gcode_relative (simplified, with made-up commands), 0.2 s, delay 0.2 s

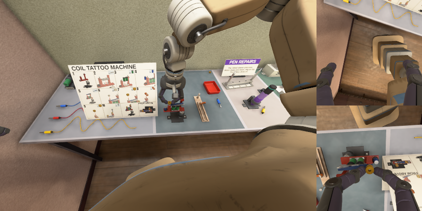R 345 -192 980, 0 0 -100, 42 91 0, 12, tips 0 -14 146, 0 15 146. L 283 298 1166, 0 0 -100, 0 -100 0, 126, tips 0 75 146, 0 -74 147. Base. Camera 91 -29 1357, 54 -23 -81, -38 -92 0

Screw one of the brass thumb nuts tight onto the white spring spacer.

T1 G91 G1 X0.8 Y0.0 Z-0.3 A0.0 B0.0 C0.0 S26.9
T1 M100 (thumb) 0.0 -2.7 0.0
T1 M100 (index) 0.0 2.1 0.1
T2 G91 G1 X1.0 Y-0.1 Z-0.3
